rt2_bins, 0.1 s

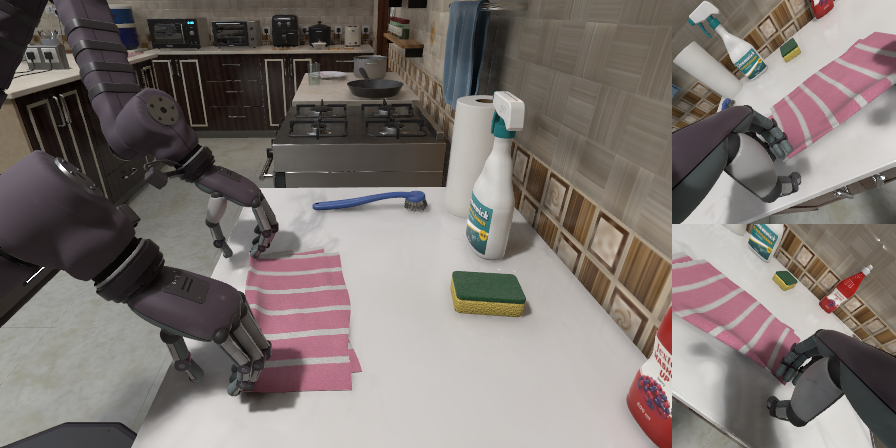R 571 -145 935, 0 0 -100, 100 10 0, 30, tips 15 19 139, 21 64 141, 4 64 140, -13 65 136, -28 68 121. L 544 121 934, 0 0 -100, -99 -10 0, 30, tips 15 -19 139, 21 -64 140, 4 -64 140, -13 -65 136, -28 -68 121. Camera 713 -488 1306, -1 88 -47, 100 0 -1

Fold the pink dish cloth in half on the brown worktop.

0 126 128 141 128 128 129 154 128 127 128 128 129 128 128 129 128 128 129 128 128 129 128 127 128 141 128 128 127 154 128 129 128 128 127 128 128 127 128 128 127 128 128 127 128
